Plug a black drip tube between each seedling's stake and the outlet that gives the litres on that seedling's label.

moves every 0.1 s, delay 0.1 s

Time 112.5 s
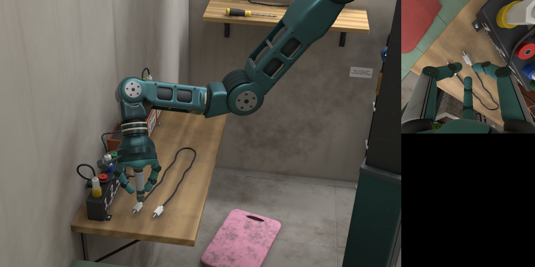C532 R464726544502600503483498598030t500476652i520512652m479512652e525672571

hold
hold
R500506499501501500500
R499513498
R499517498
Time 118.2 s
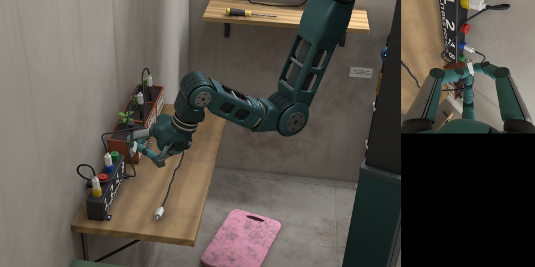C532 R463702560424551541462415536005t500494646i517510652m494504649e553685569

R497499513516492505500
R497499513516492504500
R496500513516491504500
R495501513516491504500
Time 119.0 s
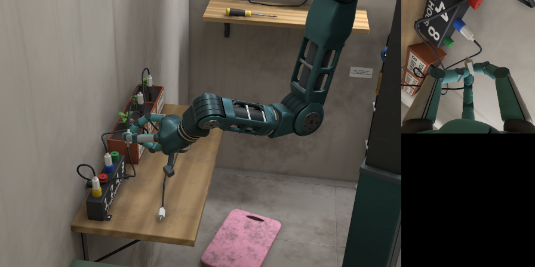C532 R458702570409521537471406481005t500494646i517510652m494504649e563688574

R492506510517491501500
R491507510516492501500
R490508509516492501500
R488509508517491501500
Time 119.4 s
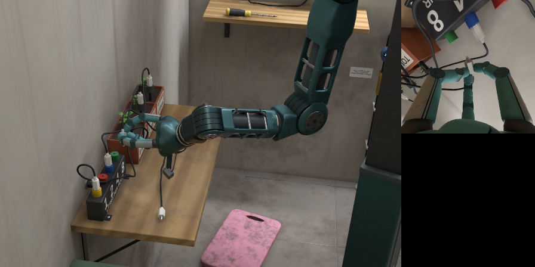C532 R454704574405511528477414455005t500494646i517510652m494504649e565688576

R487509507517491500500
R488510506516492499500
R490508504512494500500
R493506502508495500500
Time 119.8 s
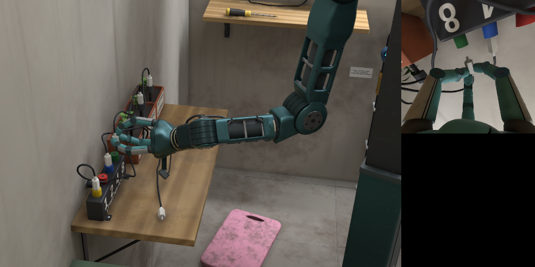C532 R448708576402505518484427434005t500494646i517510652m494504649e564688576

hold
hold
R500500499500500500500
hold
hold
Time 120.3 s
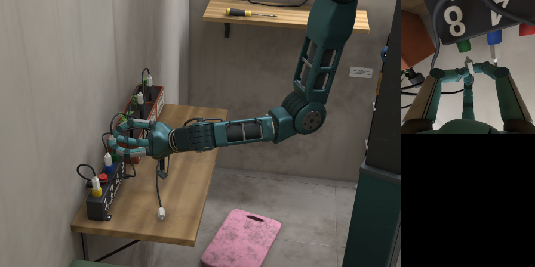C532 R447709576401505516485429431005t500494646i517510652m494504649e564688576

hold
R500502501
R501504501
R501505500
R500505500
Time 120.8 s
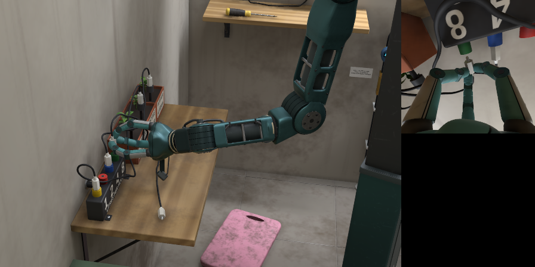C532 R448711577401505516485429431005t500494646i517510652m494504649e564688576

R500505500
R500505500501501501500
R500506500
R500508501500500500500
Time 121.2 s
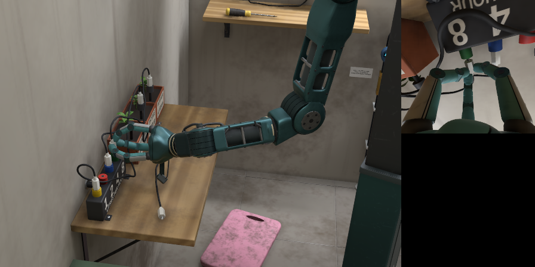C532 R447712576402503517486429431004t500494646i517510652m494503649e563688576

R500510501
R500512500
R500514500
R500517500
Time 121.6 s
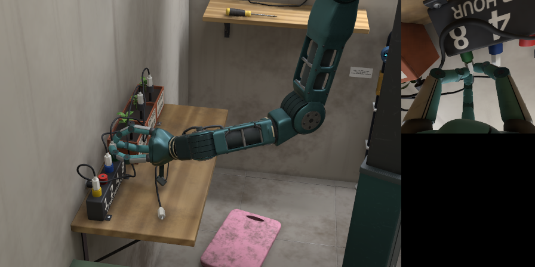C532 R447713576401501517487429431004t500494646i517510652m494503649e563688576

R500520501
R499519501
R499520501
hold
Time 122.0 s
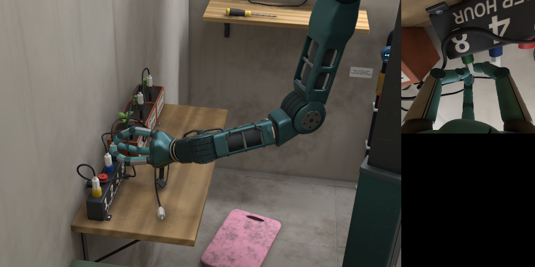C532 R448714576401500517489428431004t500495646i517510652m494503649e562688575

hold
R499518501
R499510501
R499503501
R499502501
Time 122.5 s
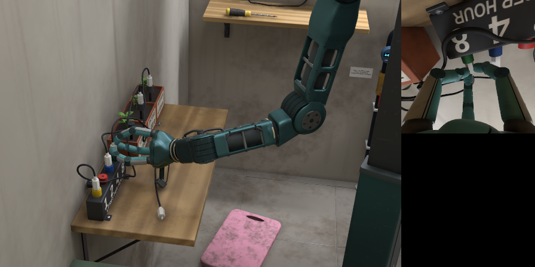C532 R448714576401501517487429431004t500494646i517510652m494503649e563688576

Rt500522483m534480464
R499502501
hold
hold
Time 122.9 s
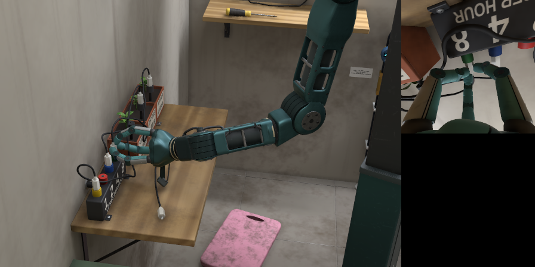C532 R448714576401503517486429431004t500494646i517510652m494503648e563688576

R499500501
R499498501
R499497501
R499496501
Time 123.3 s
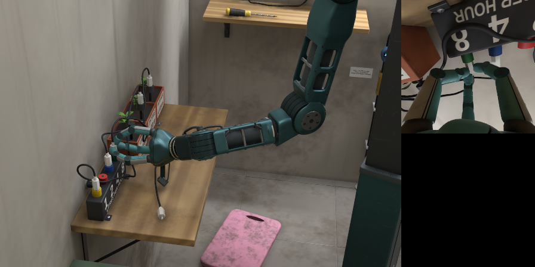C532 R448714576401504517485429431004t500494646i517510652m495503648e564688576

R499496501500500500500
hold
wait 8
R499497501t500512492i474485483m520489484
R499498502t500501500i499500500m501500500
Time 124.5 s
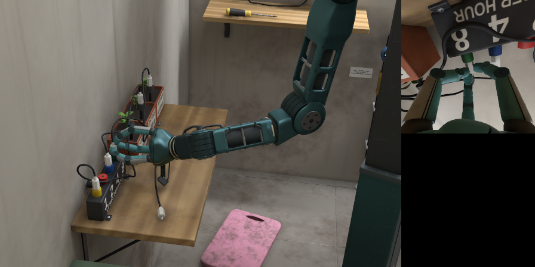C532 R448714576402505517485429431004t500494646i517510652m495503648e564688576

Rt500499500i501500500m499500500
R499499502t500498500i501500500m499501500
Rt500498500i500500499m499500499
R500500501t500497500i501500499m499501499
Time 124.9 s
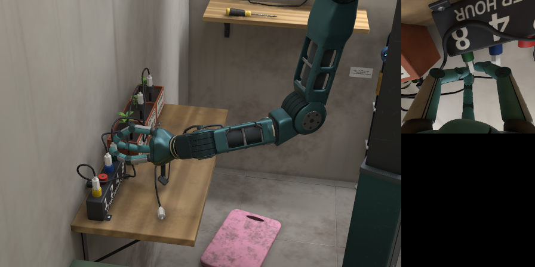C532 R448714577401504517485429431010t500492647i520511653m492504649e564688576

R505496500500500501500t500491502i503502499m491505501
R511491498499500501500t500489504i504502499m489506502
R522485494495500501500t500489504i503502500m490506503
R530480490491501501500t500492503i500500501m494504502
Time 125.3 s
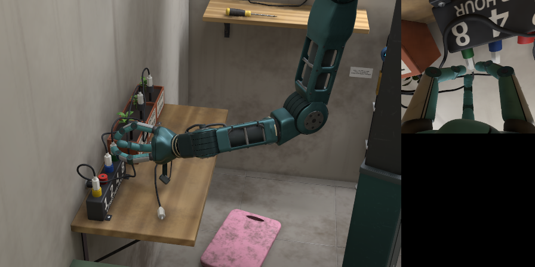C532 R451711576401504517486428432025t500483650i523513652m484509650e569689577

R529481488487503500500t500495502i498499501
R523485488484505499500m498501501
R519489488483506497500
R517491488483506496500
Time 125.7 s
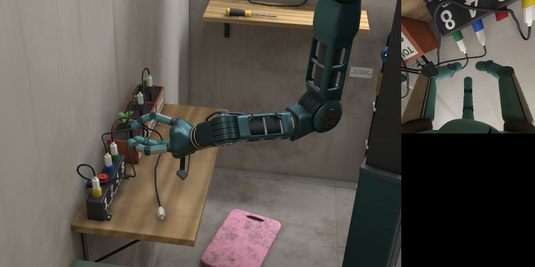C532 R463704571403509521482416449031t500476652i522513653m480512652e575689580

R515493487483506496500
R514495486483506496500
R513496486483506495500
R511498486483506494500
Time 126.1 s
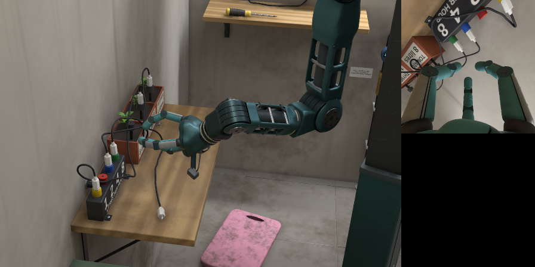C532 R470701566406521526472408474031t500476652i522512653m480512652e574689579

R509499485483505493500
R508501485483505493500
R507503485484506493500
R506504485485506492500
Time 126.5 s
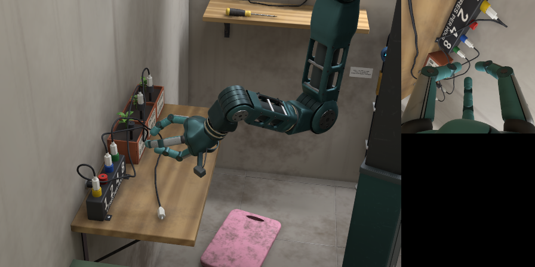C532 R475702559411538526461408501031t500476652i522512653m480512652e570689577

R505505485485506491500
R504507486485506491500
R503509486485507491500
R502509486485507490500
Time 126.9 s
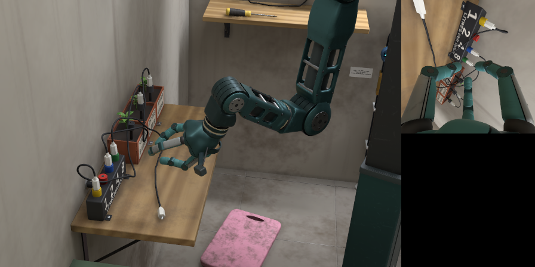C532 R477705553420555524451417525031t500476652i521512653m480512652e565688574

R502510486486506489500
R501511487486506489500
R500513488486507489500
R500514489487507489500
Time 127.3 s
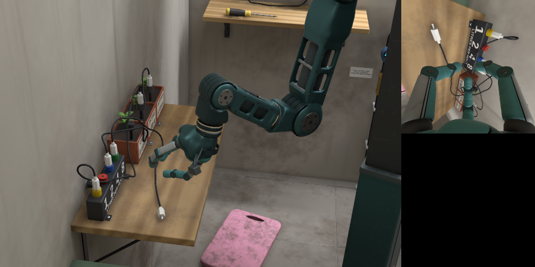C532 R478710547432571518442433547031t500476652i521512653m480512652e559687572

R499514490487506488500
R499514491488506487500
R498514493488507487500
R498515495488507487500
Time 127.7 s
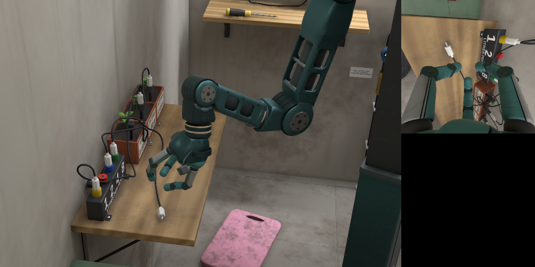C532 R479717542449585510437455564031t500476652i521512653m480512652e553685571

R498515496489506486500
R499515497490506486500
R499511499492505489500
R499508500494503492500
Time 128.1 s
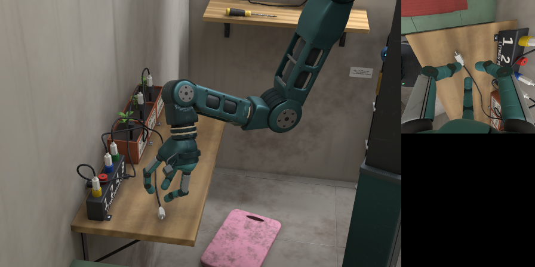C532 R478724540468595499438479575031t500476652i521512653m480512652e546684572

R500504500497501495500
hold
hold
hold
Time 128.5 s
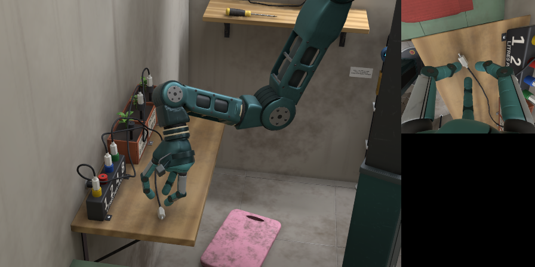C532 R478725540474596496438486577031t500476652i521512653m480512652e545683572

hold
R499505499501501496500
R499509498502502492500
R499511498503503490500
R499511498503503488500
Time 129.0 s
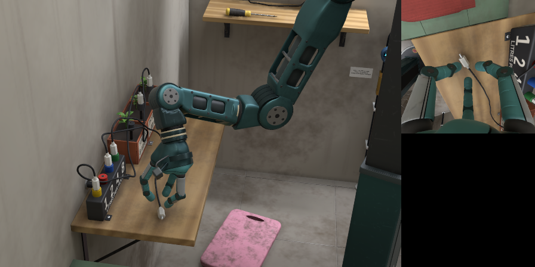C532 R478728540481598499439489578031t500476652i521512653m480512652e540681570

R498511498503503488500
R498511499503503489500
R499512500501502493500
R500512501500501497500
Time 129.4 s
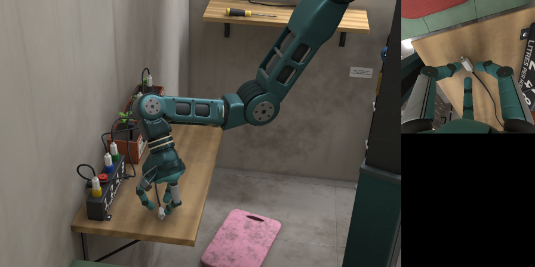C532 R478733539498600504441496580031t500476652i521512653m480512652e532677568

R501509501
R500506500
Rt500499500
Rt500499501
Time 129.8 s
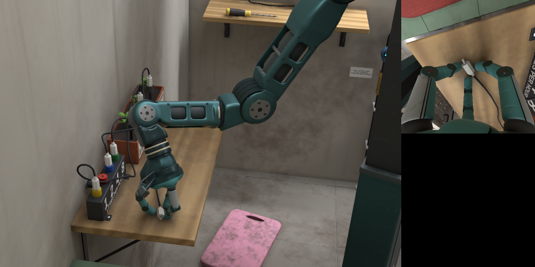C532 R478736539499600503441497581031t500477652i521512653m480512652e532676568

hold
Rt500498501
Rt500501501i497498500m502499500
Rt500504501i495497500m504498500
